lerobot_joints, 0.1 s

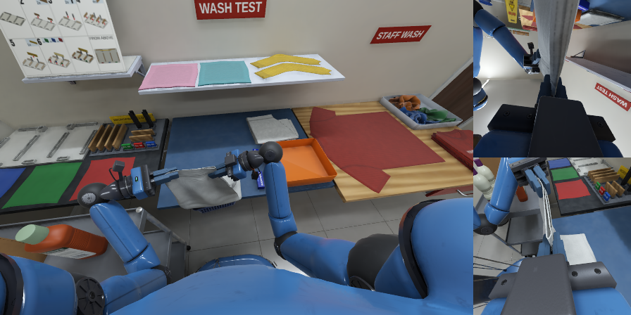R joints -11 11 128 62 -102 -45, 425 46 1039, 4 88 -47, 100 -1 7, 8. L joints 32 2 129 93 -104 127, 418 174 1071, 33 -94 -12, 94 32 7, 9. Torso joints 613. Base. Head -6 52. Camera 105 -8 1532, 61 -7 -79, -11 -99 0
{"right_j1.pos": -11.0, "right_j2.pos": 10.9, "right_j3.pos": 128.2, "right_j4.pos": 61.5, "right_j5.pos": -102.3, "right_j6.pos": -45.4, "right_grip.pos": 9, "left_j1.pos": 32.3, "left_j2.pos": 2.3, "left_j3.pos": 129.3, "left_j4.pos": 93.5, "left_j5.pos": -104.4, "left_j6.pos": 127.3, "left_grip.pos": 10, "t1.pos": 612.6, "forward.pos": 0.0, "left.pos": 0.0, "turn_left.pos": 0.0, "pan.pos": -6.1, "tilt.pos": 51.9}

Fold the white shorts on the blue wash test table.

{"right_j1.pos": -10.8, "right_j2.pos": 10.5, "right_j3.pos": 127.9, "right_j4.pos": 61.7, "right_j5.pos": -102.2, "right_j6.pos": -45.1, "right_grip.pos": 7, "left_j1.pos": 32.4, "left_j2.pos": 2.2, "left_j3.pos": 129.2, "left_j4.pos": 93.1, "left_j5.pos": -104.5, "left_j6.pos": 127.8, "left_grip.pos": 6, "t1.pos": 612.6, "forward.pos": -0.1, "left.pos": -0.1, "turn_left.pos": 0.0, "pan.pos": -6.0, "tilt.pos": 52.0}
